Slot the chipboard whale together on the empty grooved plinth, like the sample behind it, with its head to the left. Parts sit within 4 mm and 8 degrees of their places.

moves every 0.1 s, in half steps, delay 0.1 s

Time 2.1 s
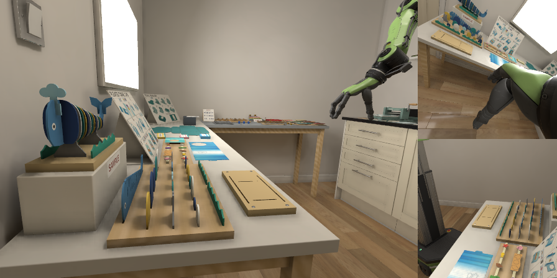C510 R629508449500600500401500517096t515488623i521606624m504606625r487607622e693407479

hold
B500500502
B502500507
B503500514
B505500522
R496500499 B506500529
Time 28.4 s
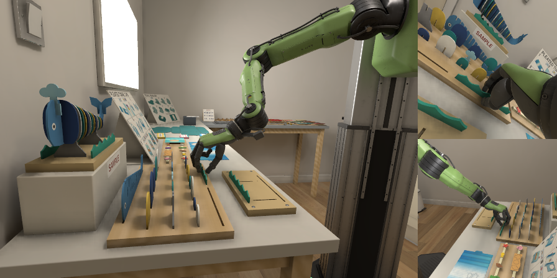C510 R498549414474596509404476484014t515533624i524561625m506562625r490540566e545460469

hold
Rt500504500i499498500m499497500
Rt500505500
Rt501506500i499498500
Rt501507499i499498500m499497500
Rt501506499i499497500m499497500
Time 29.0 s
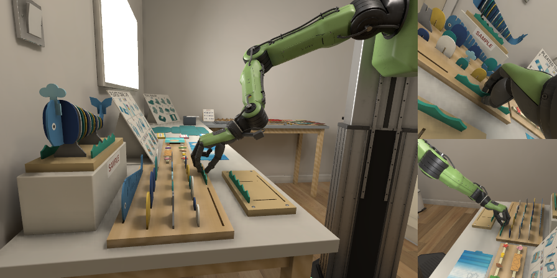C510 R498549414474596509404476484007t515537624i523559625m505559625r490540566e545460469

Ri499497499m499497499
Rt501504499i499496499m500496499
Rt501505498i499496499
Rt500506498m500496499
Ri500495499m500495498
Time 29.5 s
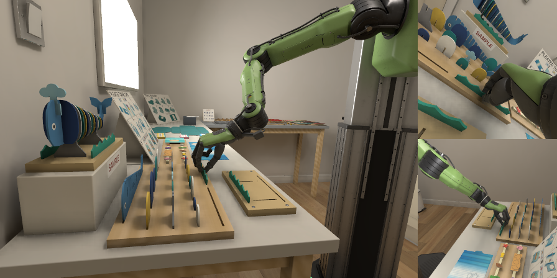C510 R498549414474596509404476484000t516541624i521556625m504556625r490540566e545460469

Rt500508497i500495498
Rt500509496i500495498m500495497
hold
R500490500e500490500
R500476500e500476500
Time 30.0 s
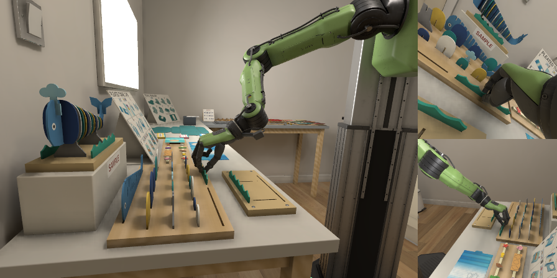C510 R498549414474596509404476484000t515541623i521555624m503555624r490540566e545460469

R500464498e500466500
R500468498e502470500
R500482500e502484500
hold
hold
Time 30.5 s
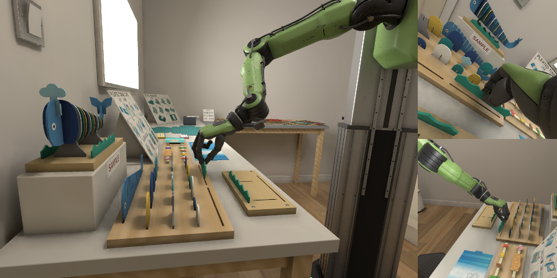C510 R498543414474596509404476484000t515541623i521555625m503555624r490540566e545453469

R525492486
R552482470502498500500
R574470456504498501500
R589460450504498499500
R595452451
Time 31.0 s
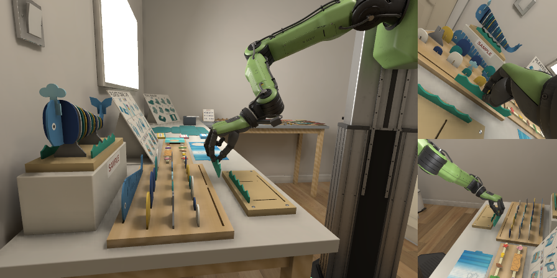C510 R510538407474596510404476483000t515541623i521555625m503555624r490540566e546456469

R595446455503498496500
R594442457503498494500
R589438462503498494500
R578442470501498494500
R564450478501498494500
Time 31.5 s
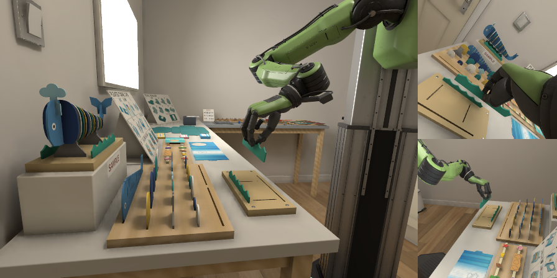C510 R534522396478597512404480481000t515541623i521555625m503555624r490540566e551467467

R543466485501498496500
R526478492500498498500
R515488496
R509494497500500498500
hold
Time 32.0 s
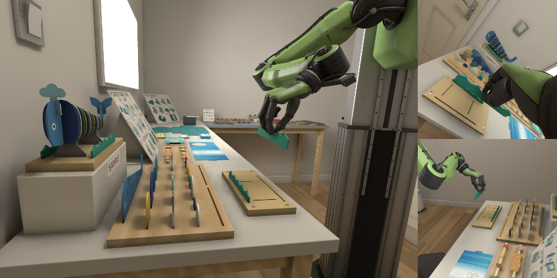C510 R543515393480597512404483479000t515541623i521555625m503555624r490540566e555474464

hold
R500500500
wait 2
R500504500
R500514500e498512502
R500528500e498528502
R502544500e500540502
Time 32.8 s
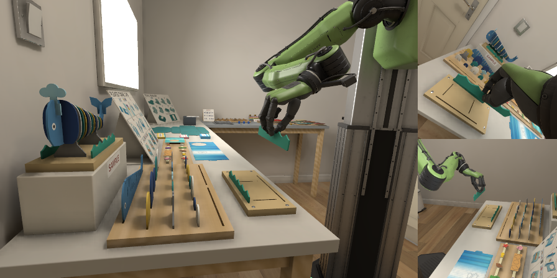C510 R543516393481597512404484479000t515541623i521555625m503555624r490540566e555475464

R502554498e502546502
R502552498e502546502
R502546498500500502500e500544500
R502544498e500544500
R502546498e500544500
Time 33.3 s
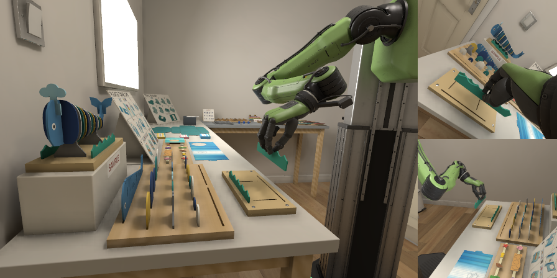C510 R543529393481598511404484479000t515541623i521555625m503555624r490540566e555487465

R500546500e500546500
R500546500e500544500
R502540500e498544498
R502526498e499536496
hold
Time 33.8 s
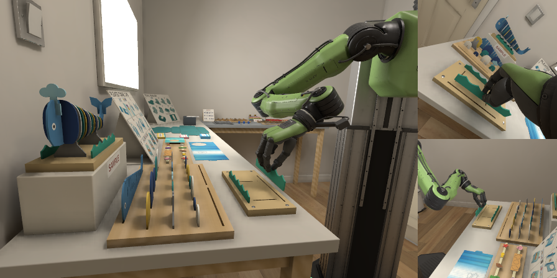C510 R543541393481598511404484479000t515541623i521555625m503555624r490540566e555499465

hold
hold
hold
hold
hold
hold
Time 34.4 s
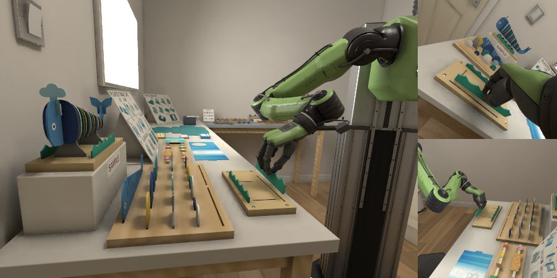C510 R543542393481597511404483479000t515541623i521555625m503555624r490540566e555502464

hold
R500504500
R500514500e500514500
R500522500e500524500
R502520500e500524500
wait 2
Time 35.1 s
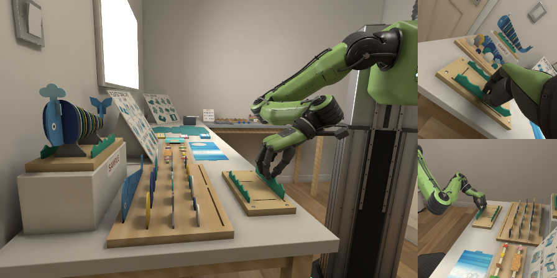C510 R543546393481597511404483479000t515541623i521555625m503555624r490540566e555505464

R500500500
hold
hold
hold
R502500498
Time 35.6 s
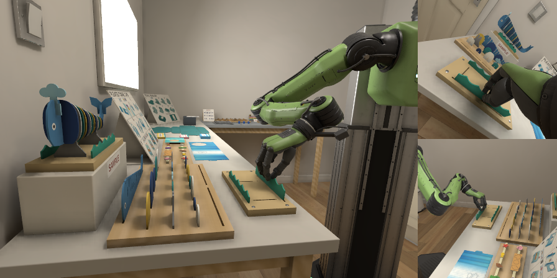C510 R543546393481597511404483479000t515541623i521555625m503555624r490540566e555505464

R503500496
R503500496500500498500
R503500496
R503500496
R503500496
